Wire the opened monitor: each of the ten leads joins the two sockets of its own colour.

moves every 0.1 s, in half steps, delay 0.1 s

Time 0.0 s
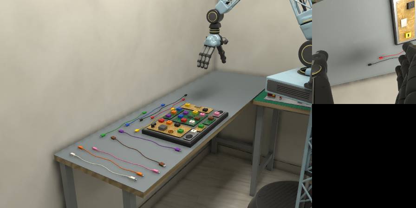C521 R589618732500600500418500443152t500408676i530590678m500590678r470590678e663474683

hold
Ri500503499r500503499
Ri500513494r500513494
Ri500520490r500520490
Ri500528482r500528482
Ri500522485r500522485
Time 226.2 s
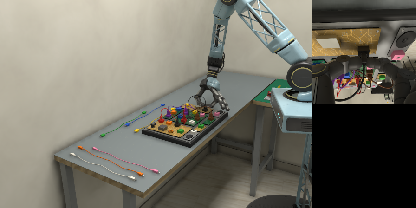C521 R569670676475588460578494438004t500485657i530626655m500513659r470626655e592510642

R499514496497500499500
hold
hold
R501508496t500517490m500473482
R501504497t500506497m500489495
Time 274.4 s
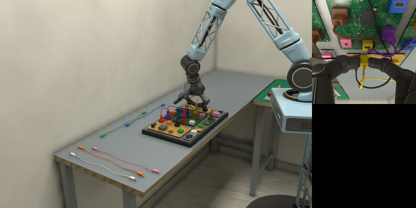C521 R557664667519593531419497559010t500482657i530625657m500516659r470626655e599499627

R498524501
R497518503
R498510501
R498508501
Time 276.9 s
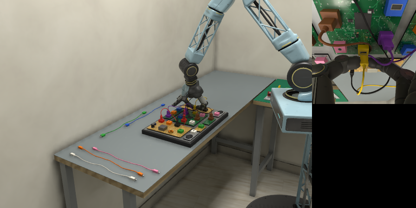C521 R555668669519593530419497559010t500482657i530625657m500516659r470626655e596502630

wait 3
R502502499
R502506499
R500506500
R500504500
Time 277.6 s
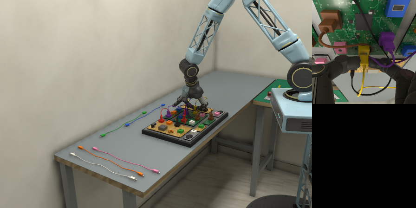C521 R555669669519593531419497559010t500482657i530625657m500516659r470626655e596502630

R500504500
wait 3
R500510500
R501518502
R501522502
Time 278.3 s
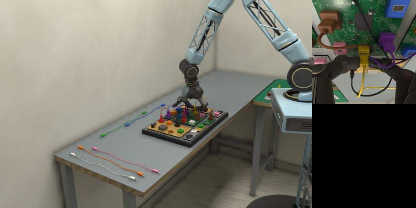C521 R555670669518593531419497559010t500482657i530625657m500516659r470626655e595503630

R501522504
R501518504
hold
hold
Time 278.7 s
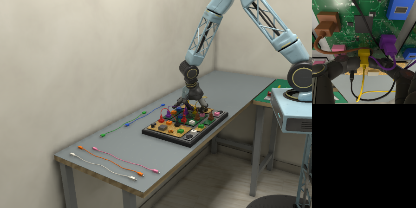C521 R555671669518593531419497559010t500482657i530625657m500516659r470626655e594504630

R501508502t500495501i500500499m500505501r500498502
R501504502t500490502m500510502
R503502501t500484503i500501499m500515502
Rt500485502i500505496m500514501
R500496500t500493500i500505496m500505500
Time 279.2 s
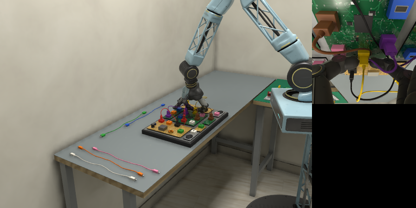C521 R556671669519593530419497559030t500472659i530621660m500526660r470625657e594504630

R497494499t500500499i500502498m500499500
R496486495t500503499m500497500
R494474489498500501500i500500499
R491458486493500504500
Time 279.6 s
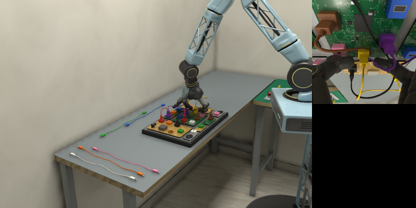C521 R555669668519593530419497559035t500470658i530622659m500528660r470625657e596502629

R488446485487500506500i500504496
R488440485484500510500
R488442485482500510500i500505496
R490456489486500507500i500505496
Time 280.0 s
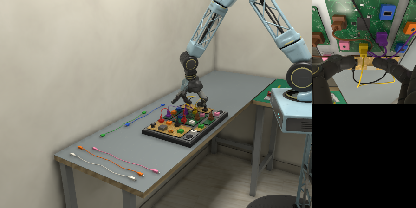C521 R552658665513597522419498559033t500470658i530622660m500527660r470625657e608495631

R494472494489502506500
R497488497i500501499
hold
hold
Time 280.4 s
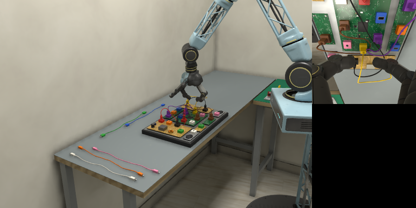C521 R552653663510598516420499560033t500471658i530624658m500527660r470625657e612493632

hold
R500484500t500503500i500501499m500496500
R500466500t500505500m500495500
R499436498500498500500t500501500m500499500
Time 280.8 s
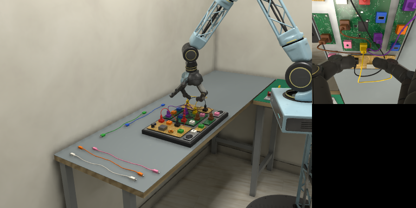C521 R551652663510598516420499560032t500471658i530624658m500527660r470625657e613493632

R497414492t500505498i500499500m500491496r500498501e555468475
R489402474498492501500t500499500i500502498m500499500r500500499
R481412451498482501500t500500499m500498500r500501499
R467444423496472499500t500508497i500502498m500488495r500497502
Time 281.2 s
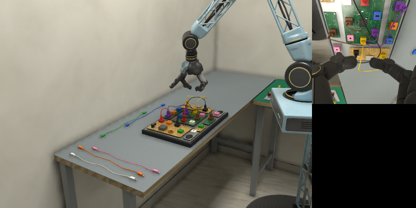C521 R550633660508598516417498556023t500474657i530620661m500520659r470623658e626485623

R457480399496466499500t500501501i500504497m500501501r500501499
R448514387496460501500i500505496
R447536377494458502500t500498502i500504496r500503498
R446548375494456500500e448520503
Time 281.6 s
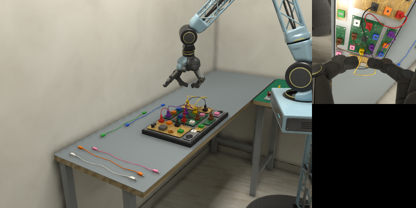C521 R542629641505599516407499536018t500477657i530623658m500519659r470623658e625484619

R448552378494456500500i500501499e439526506
R448552378494458500500i500502498e433530502
R449552376492458501500i500505496e429534497
R447554377492458501500e426540494
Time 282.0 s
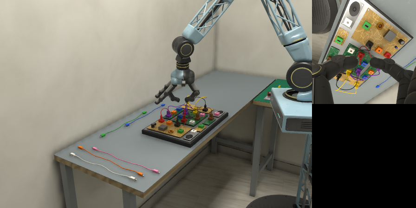C521 R531639615501599513400500505022t500476658i530622659m500522660r470625657e612489619

R448554378494458500500i500503497e421544491
R447554377494456500500i500500499e420548488
R448554378494456500500e418554482
R448552378494458500500e418558477
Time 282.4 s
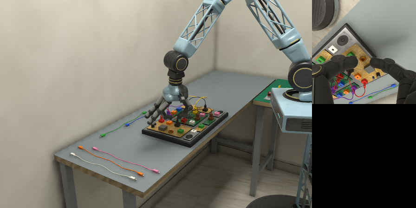C521 R519652585498600507405501469023t500476658i530624657m500522660r470625657e591502615

R448552378494458500500i500501500e419564475
R449552378496458499500i500500501e418570471
R448554380496458499500i500500501e421576466
R449554382495458498500
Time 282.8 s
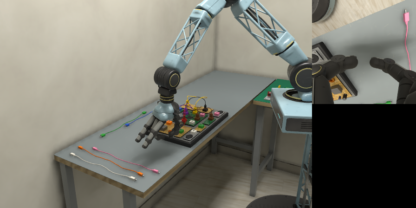C521 R508663559499600504419501441023t500476658i530625656m500522660r470625657e573517609

R453554387495460498500
R460548408496468499500i500501499
R470542432498476501500
R483532462498486501500
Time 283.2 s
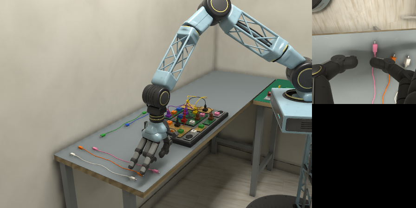C521 R500673539501600501436501423023t500476658i530623658m500522660r470625657e562529601

R492522482498492501500
R496508495
R500502500
hold
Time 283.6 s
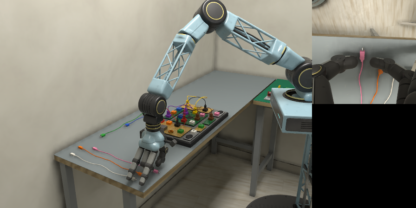C521 R498678533501600500442501419023t500476658i530624658m500522660r470625657e558535598

hold
hold
hold
R501508502
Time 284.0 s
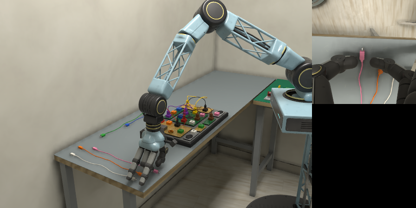C521 R498678533500600500442500419023t500476658i530624658m500522660r470625657e559535598

R501516504
R502524506
R502524506501502502500
R501518502
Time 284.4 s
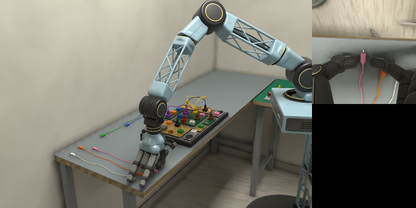C521 R498682534501600500442500419023t500476658i530624658m500522660r470625657e558537598

R502510499e496508506
R500504500e496506508
Re498504505
hold
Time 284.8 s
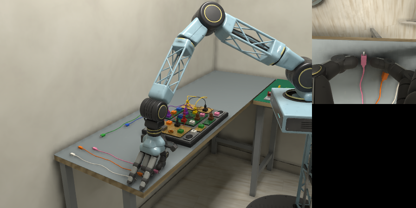C521 R498684534500600500441500419022t500476658i530624658m500522660r470625657e557538598

Rm500501500
Rt500501500m500499500
Rt500505500m500495500
R500502500
Rm500495500
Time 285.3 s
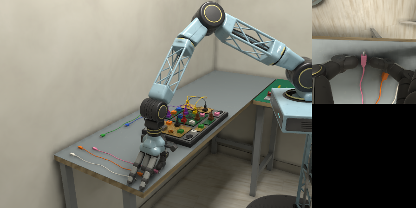C521 R498684534500600500441500419019t500477658i530624658m500520660r470625657e557538598

Rt500503500m500495500
Rt500503500m500495500
Rt500503500m500495500
R500500500t500504500m500495500
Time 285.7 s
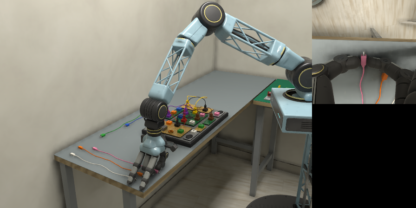C521 R498684534500600500441500419009t500481658i530624658m500514660r470625657e557538598

Rt500499500m500499500
R501502502t500501499i500500499m500498498r500499501
Rt500502498i500496503m500495497r500495505
Ri500492507r500491508
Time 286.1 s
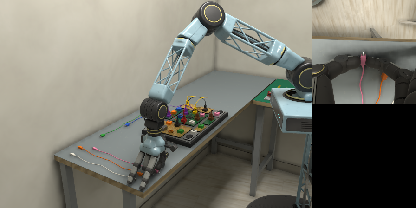C521 R498684534500600500441500419008t500482657i530622660m500513660r470624657e557538598

Rt500503499i500492507m500494498r500491507
Ri500491507r500492506
R501502502i500491507r500492506
Rt500504499i500492506r500492506
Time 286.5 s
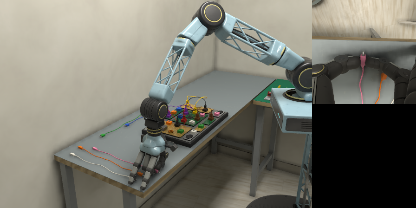C521 R498683534499600499441499419007t500482657i530617664m500512660r470616664e557538599

hold
Ri500504497r500504497
hold
hold
Ri500504496m500494497r500504497
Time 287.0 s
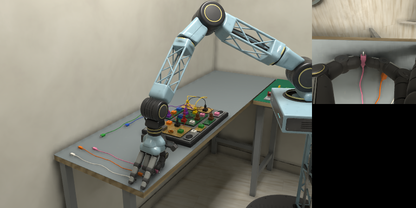C521 R498684534499600499441499419006t500482658i530618663m500512660r470618663e557538599

Rt500503499i500504496
hold
Ri500504497
hold
hold
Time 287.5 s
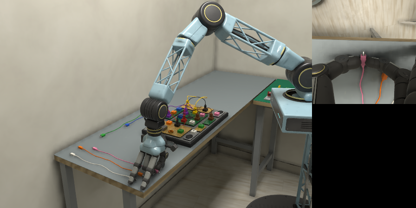C521 R498684534499600500441499419006t500482658i530618663m500512660r470620662e557538599

Ri500504496
Ri500504496
hold
hold
R500494500i500508492r500509492
